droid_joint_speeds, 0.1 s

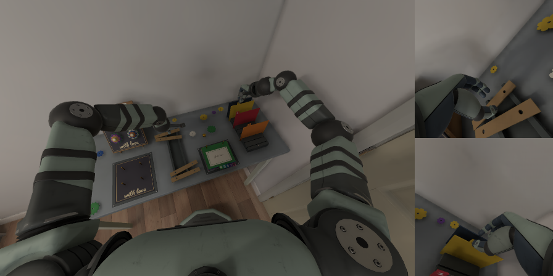R joints 74 39 117 68 55 22 -75, 675 -233 161, 8 21 -98, 100 -1 8, 5, tips 13 27 104, 13 52 106, 5 37 62, -8 34 55. L joints 100 15 45 81 45 22 -6, 603 157 44, 0 0 -100, -96 -28 0, 28, tips 12 -19 105, 20 -60 106, 5 -59 106, -9 -34 56. Torso joints 764. Base. Head -6 57. Camera 125 -8 683, 53 -5 -84, -10 -99 0

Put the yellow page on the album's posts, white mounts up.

[0.01, -0.02, 0.00, -0.04, 0.01, -0.03, -0.01, 0.94, 0.000, 0.000, 0.000, 0.000, 0.000, 0.000, 0.000, 0.000, 0.000, 0.000, 0.000, 0.000, 0.00, 0.00, 0.00, 0.00, 0.00, 0.00, 0.00, 0.65, 0.000, 0.000, 0.000, 0.000, 0.000, 0.000, 0.000, 0.000, 0.000, 0.000, 0.000, 0.000, 0.000, 0.000, 0.000, 0.00, 0.00, 0.00]
